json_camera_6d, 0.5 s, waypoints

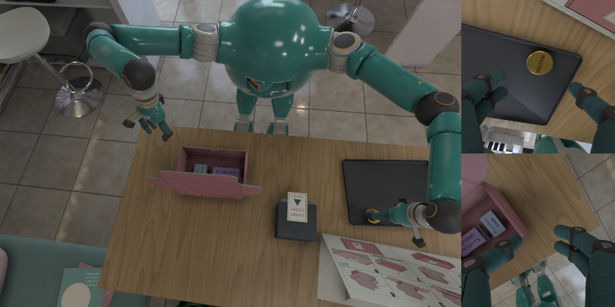R -225 -65 789, -7 49 87, -80 -55 25, 40, tips 0 -29 145, 12 28 147, -12 28 146. L 464 178 772, 2 19 98, -99 17 -1, 79, tips 0 49 145, 12 -48 146, -12 -47 146. Base. Camera 891, -5 -37 -93
{"right": {"position": [-0.225, -0.065, 0.789], "rotation": [-0.603, 0.673, -0.428, -0.795, -0.551, 0.253], "gripper": 0.040, "thumb": [0.000, -0.029, 0.145], "index": [0.012, 0.028, 0.147], "middle": [-0.012, 0.028, 0.146]}, "left": {"position": [0.464, 0.178, 0.772], "rotation": [0.170, 0.967, -0.190, -0.985, 0.172, -0.008], "gripper": 0.079, "thumb": [0.000, 0.049, 0.145], "index": [0.012, -0.048, 0.146], "middle": [-0.012, -0.047, 0.146]}, "base": [0.000, 0.000, 0.000]}

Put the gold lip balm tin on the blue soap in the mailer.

{"right": {"position": [-0.225, -0.065, 0.789], "rotation": [-0.603, 0.673, -0.428, -0.795, -0.551, 0.253], "gripper": 0.040, "thumb": [0.000, -0.029, 0.145], "index": [0.012, 0.028, 0.147], "middle": [-0.012, 0.029, 0.147]}, "left": {"position": [0.467, 0.194, 0.805], "rotation": [0.172, 0.966, -0.193, -0.985, 0.174, -0.008], "gripper": 0.063, "thumb": [0.000, 0.039, 0.145], "index": [0.012, -0.041, 0.146], "middle": [-0.012, -0.042, 0.146]}, "base": [0.000, 0.000, 0.000]}
